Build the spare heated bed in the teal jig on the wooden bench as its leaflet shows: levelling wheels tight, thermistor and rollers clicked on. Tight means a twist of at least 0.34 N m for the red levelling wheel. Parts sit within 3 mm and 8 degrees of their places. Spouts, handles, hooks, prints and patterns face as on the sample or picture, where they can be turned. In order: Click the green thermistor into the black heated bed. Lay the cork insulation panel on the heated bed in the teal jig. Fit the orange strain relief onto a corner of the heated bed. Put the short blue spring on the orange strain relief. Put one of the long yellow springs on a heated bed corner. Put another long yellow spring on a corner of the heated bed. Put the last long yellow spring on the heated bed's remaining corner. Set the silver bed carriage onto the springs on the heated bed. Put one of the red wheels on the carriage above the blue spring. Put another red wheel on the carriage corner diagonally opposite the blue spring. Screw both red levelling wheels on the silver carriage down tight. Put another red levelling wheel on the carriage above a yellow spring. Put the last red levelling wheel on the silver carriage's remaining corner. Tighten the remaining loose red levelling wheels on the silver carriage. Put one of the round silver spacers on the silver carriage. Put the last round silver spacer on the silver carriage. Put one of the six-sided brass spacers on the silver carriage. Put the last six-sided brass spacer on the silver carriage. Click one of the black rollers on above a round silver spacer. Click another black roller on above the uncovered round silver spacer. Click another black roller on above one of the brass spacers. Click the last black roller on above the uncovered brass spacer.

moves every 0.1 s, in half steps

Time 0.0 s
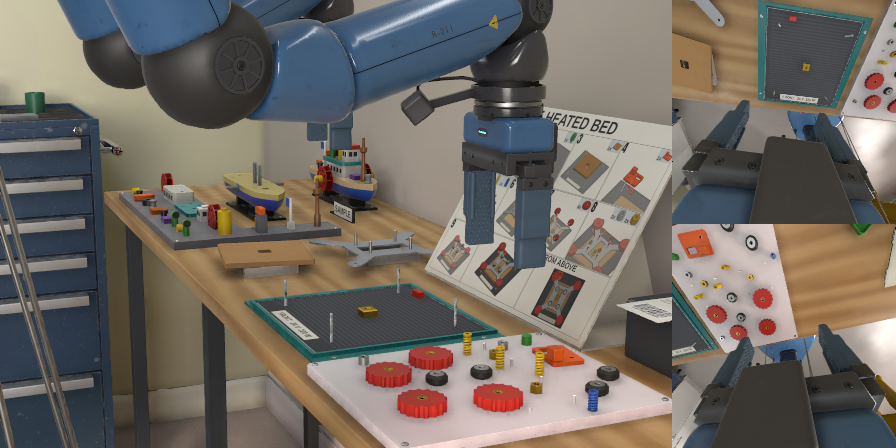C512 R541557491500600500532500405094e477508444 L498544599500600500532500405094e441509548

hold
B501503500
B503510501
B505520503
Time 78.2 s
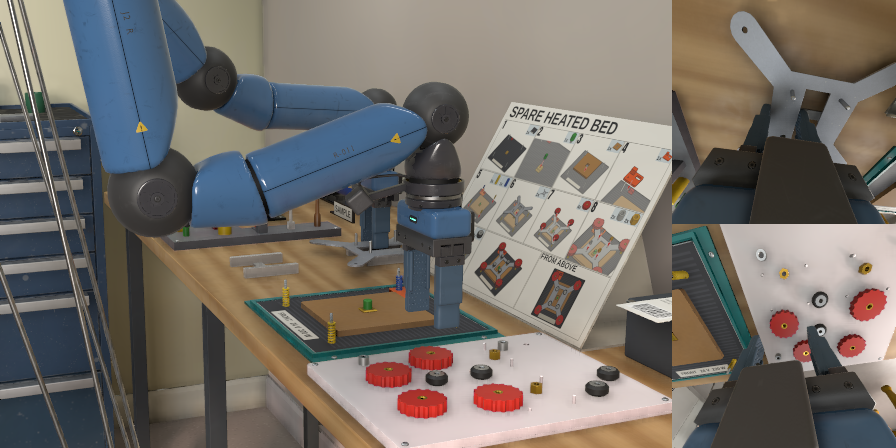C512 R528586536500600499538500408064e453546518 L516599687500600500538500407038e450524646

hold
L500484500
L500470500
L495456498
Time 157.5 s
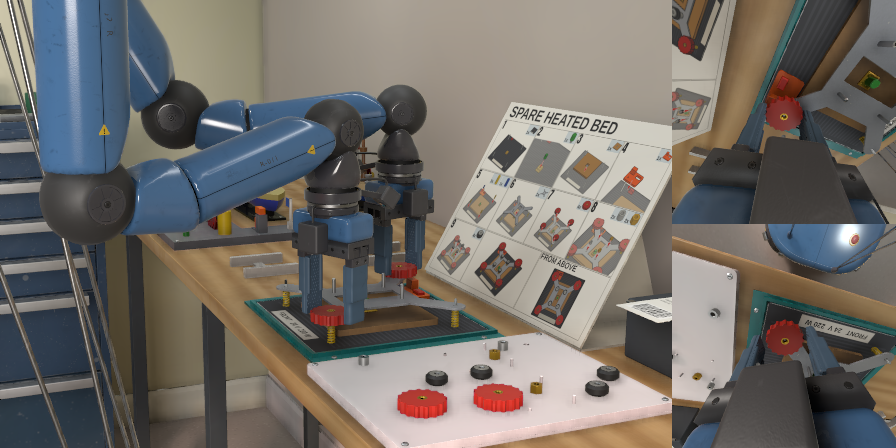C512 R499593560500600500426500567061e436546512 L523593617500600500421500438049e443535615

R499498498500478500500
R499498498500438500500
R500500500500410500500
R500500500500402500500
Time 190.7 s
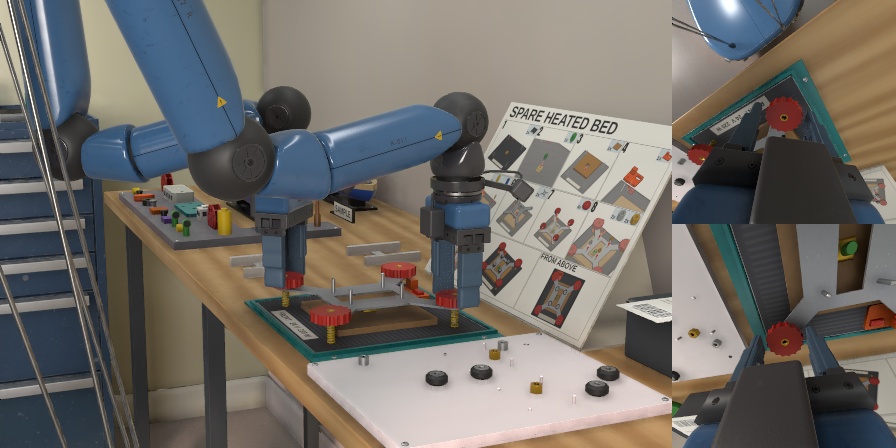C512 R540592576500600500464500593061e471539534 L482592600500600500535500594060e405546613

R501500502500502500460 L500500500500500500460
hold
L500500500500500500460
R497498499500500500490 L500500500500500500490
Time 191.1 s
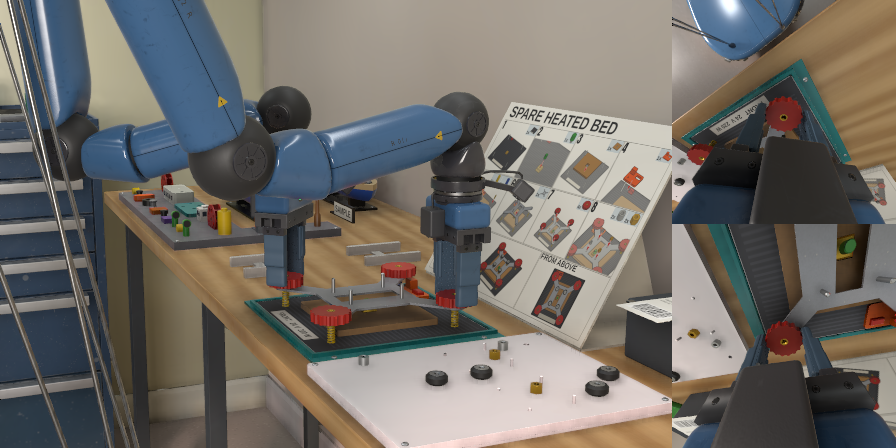C512 R540592576501600500465500594050e472539534 L482592600500600500535500594050e405546613

R497498499500500500490 L500500500500500500490
R498500501500500500490 L500500500499500498490
hold
hold
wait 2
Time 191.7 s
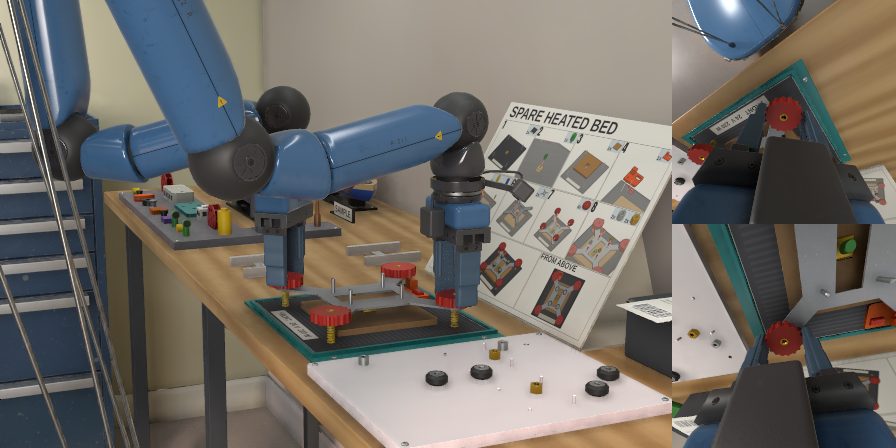C512 R540592576501600500465500594050e471539534 L482592600500600499535500594050e404546613

R499500498500542500500 L500500500500544500500
R499500498500586500500 L500500500500588500500
R500500500500602500500 L500500500500602500500
R498500501500602500500 L500500500500602500500
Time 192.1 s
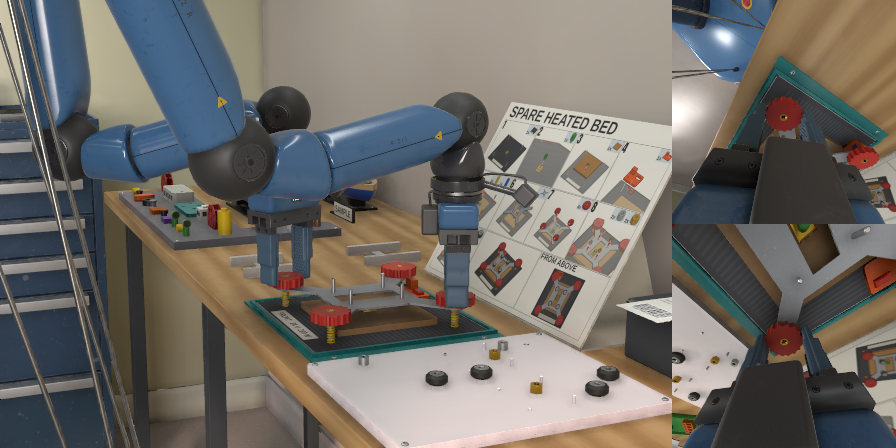C512 R540592576501600500516500599050e472539534 L482592600500600499577500563050e404546613

R498500501500602500500 L500500500500602500500
R498500501500602500500 L500500500500602500500
R498500501500602500500 L500500500500602500500
R498500501500602500500 L500500500500602500500
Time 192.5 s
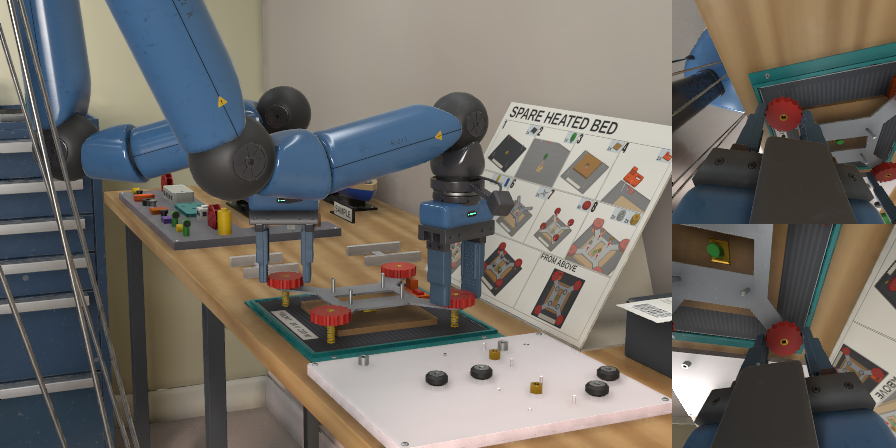C512 R540592576501600499581500559050e472539534 L482592600500600499600500490050e404546613

R500500500500602500500 L500500500500604500500
R500500500500602500500 L500500500500604500500
R500500500500604500500 L500500500500602500500
R500500500500602500500 L500500500500602500500
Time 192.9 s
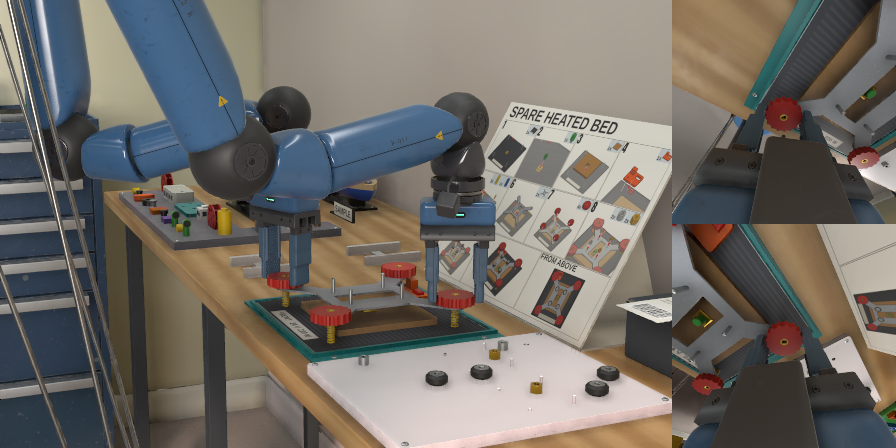C512 R540592576500600499599500484050e472539534 L482592600500600500563500423050e404546613

R500500500500602500500 L500500500500602500500
R500500500500604500500 L500500500500602500500
R500500500500604500500 L500500500500602500500
R500500500500602500500 L500500500500604500500
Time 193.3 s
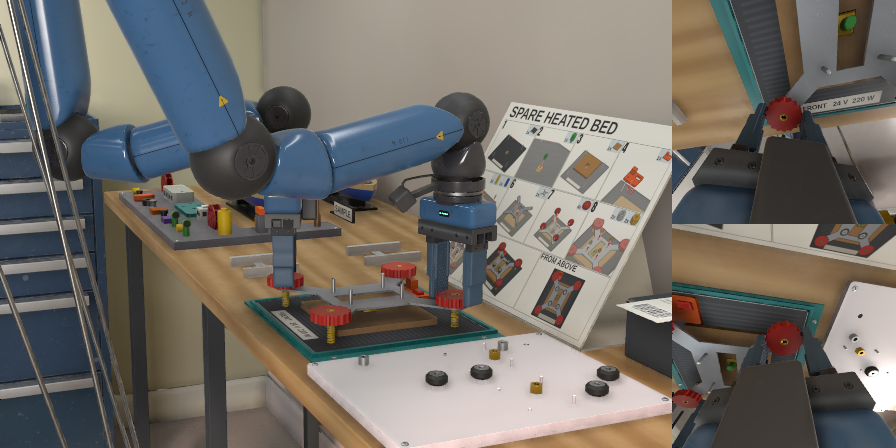C512 R540592576500600500558500419050e472539534 L482592600500600500490500400050e404546613

R500500500500602500500 L500500500500604500500
R500500500500602500500 L500500500500602500500
R500500500500602500500 L500500500500602500500
R500500500500602500500 L500500500500602500500
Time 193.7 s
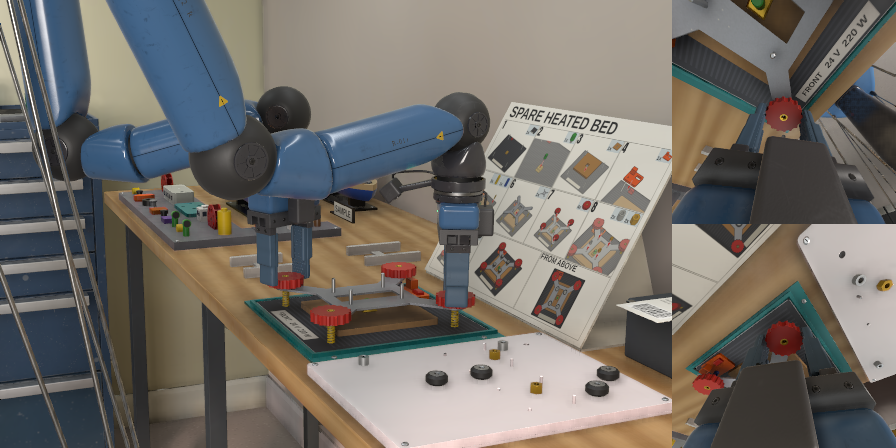C512 R540592576499600500484500401050e472539534 L482592600500600500422500437050e404546613

R500500500500602500500 L500500500500602500500
R500500500500602500500 L500502500500602500500
R500500500500604500500 L500502500500602500500
R500500500500604500500 L500502500500602500500
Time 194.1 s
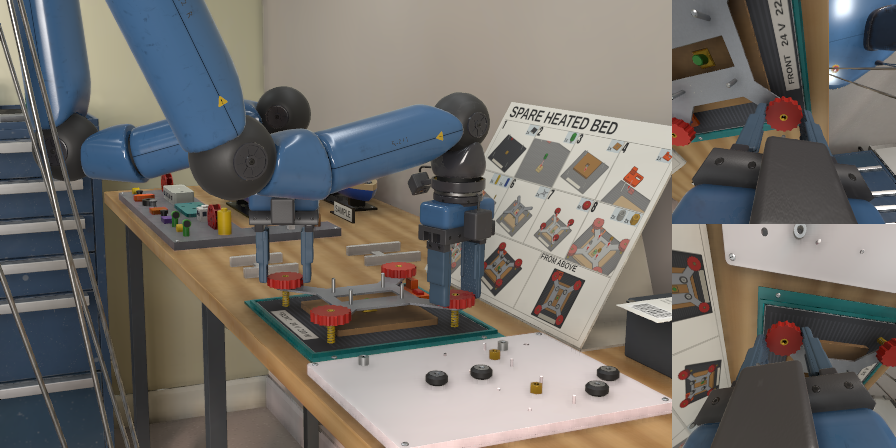C512 R540592576500600500419500442050e472539534 L482592600500600500401500510050e404546613

R500500500500602500500 L499502498500602500500
R499500498500602500500 L499502498500604500500
R499500498500602500500 L500502500500604500500
R500500500500602500500 L500502500500602500500
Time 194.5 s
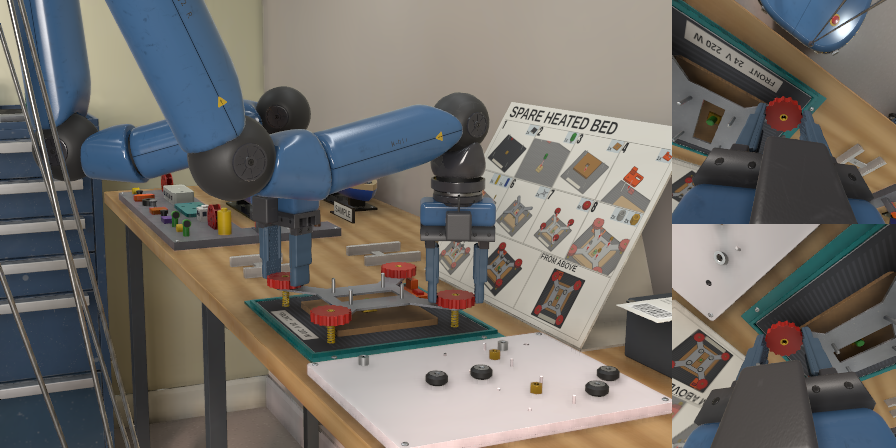C512 R540592576500600501401500516050e472539534 L482592600500600500437500578050e404546613

R500500500500602500500 L500502500500602500500
R498500501500596500511 L500502500500596500511
R498500501500560500500 L500502500500558500500
L498502501500520500500
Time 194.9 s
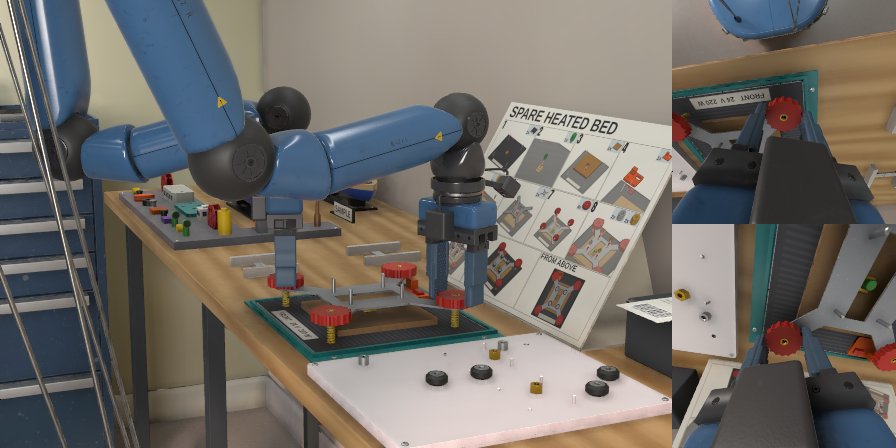C512 R540592576501600500431500573050e471539534 L482592600500600500496500600050e404546613

hold
R500500500 L500500500
hold
hold
hold
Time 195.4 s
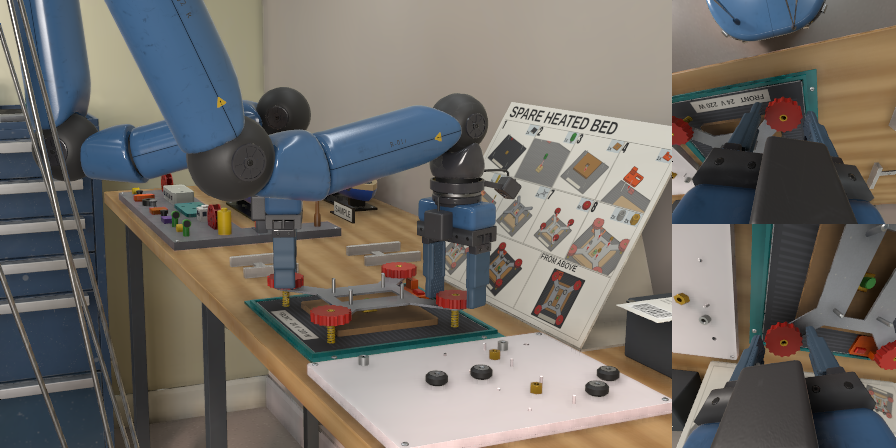C512 R540593576500600500432500573061e471539534 L482593600500600500498500600061e404546613

R500498500500456500500 L500500500500456500500
R500498500500414500500 L500500500500412500500
R500498500500400500500 L500500500500398500500
R500500500500398500500 L500500500500398500500
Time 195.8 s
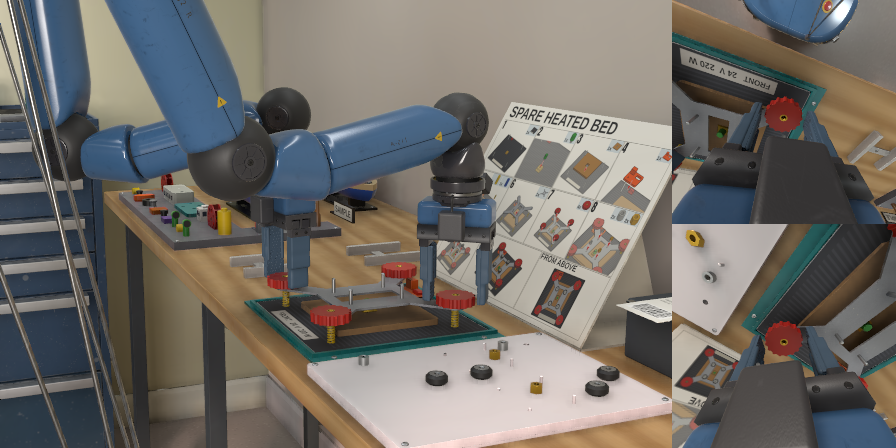C512 R540592576500600500402500520061e471539534 L482593600500600500440500580061e404546613

R500500500500398500500 L500500500500398500500
R500500500500398500500 L500498500500398500500
R500500500500398500500 L498498501500398500500
R500498500500398500500 L498500501500398500500
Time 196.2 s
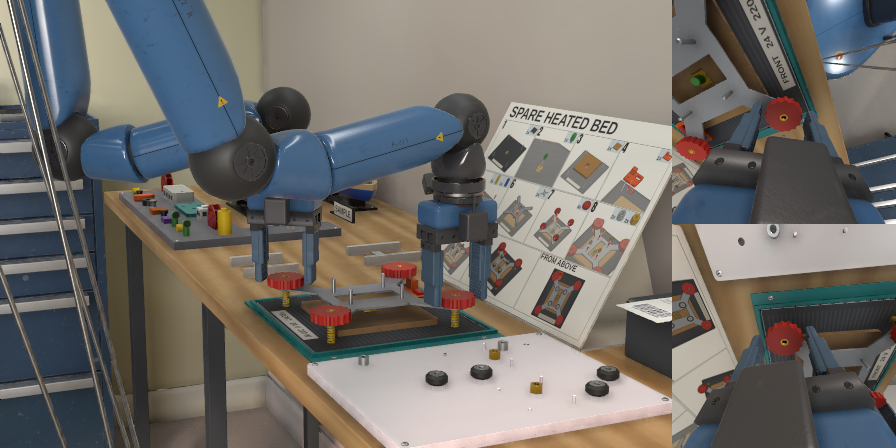C512 R540593576500600500417500445061e472539534 L482593600500600500401500514061e404546613

R499498498500398500500 L500500500500398500500
R499500498500398500500 L499500498500398500500
R498500501500398500500 L499500498500398500500
R498500501500398500500 L500500500500398500500
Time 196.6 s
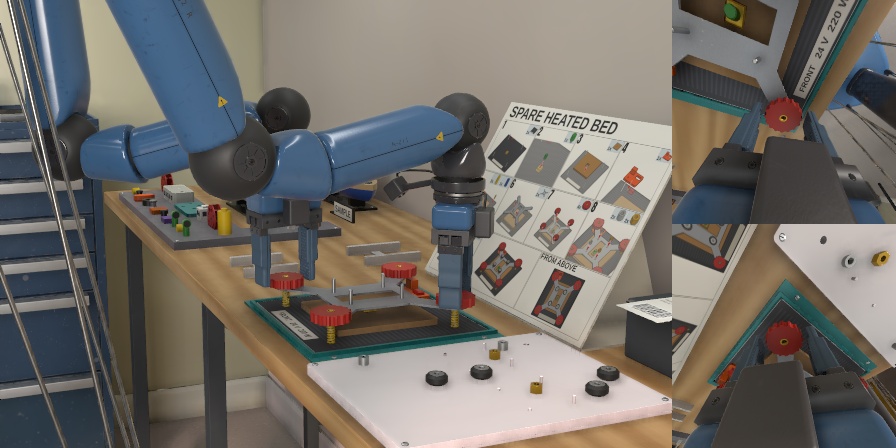C512 R539592576500600500480500402061e472539534 L482593600500600500420500440061e404546613

R500498500500398500500 L500498500500398500500
R500500500500398500500 L500498500500398500500
R500500500500398500500 L500500500500398500500
R500500500500398500500 L500500500500398500500
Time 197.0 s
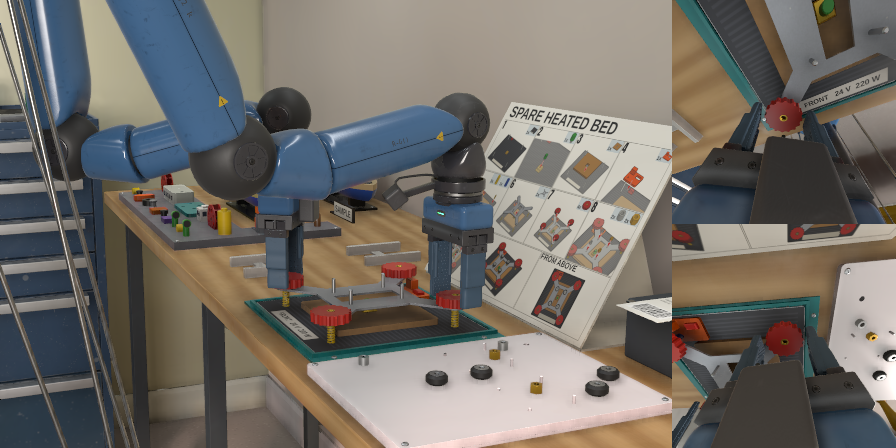C512 R540592576499600500555500417061e472539534 L482593600500600500486500401061e405546613

R500498500499398498500 L500500500500398500500
R500498500499396498500 L500500500500398500500
R500500500500398500500 L498500501500398500500
R500500500500398500500 L498500501500398500500
